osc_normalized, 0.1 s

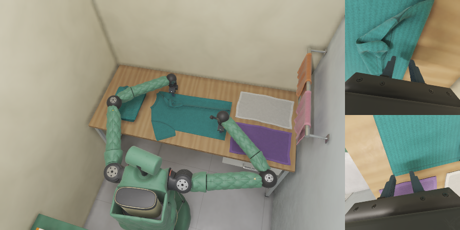R 549 -479 924, 8 -1 -100, 99 -13 8, 38. L 899 -47 880, 4 -1 -100, 100 -7 4, 36. Base. Camera -448 -414 2698, 52 16 -84, 15 -98 -10

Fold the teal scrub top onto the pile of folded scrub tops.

[-0.027, 0.007, 0.001, 0.004, 0.027, 0.000, 0.37, 0.008, 0.002, -0.042, 0.002, 0.010, -0.018, 0.35, 0.000, 0.000, 0.000]
